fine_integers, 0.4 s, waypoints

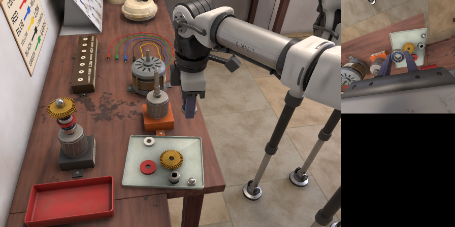R 583 -35 155, 0 0 -100, 26 97 0, 35. Camera 785 413 609, -24 -68 -70, -95 32 1
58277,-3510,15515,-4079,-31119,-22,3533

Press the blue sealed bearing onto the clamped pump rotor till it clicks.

61802,-12532,24438,-4081,-31110,-4,0
